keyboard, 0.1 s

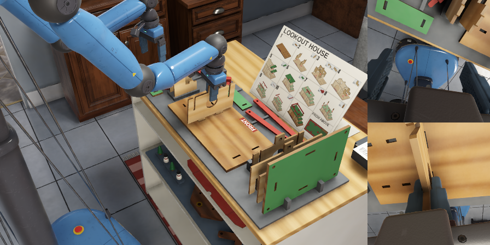R 60 932 1242, -6 99 9, 49 11 -87, 10. L -157 850 1417, 0 100 0, 70 0 -72, 94. Base. Camera 1063, -3 65 76, 100 5 0

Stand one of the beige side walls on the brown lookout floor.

R> d1 s1 x10
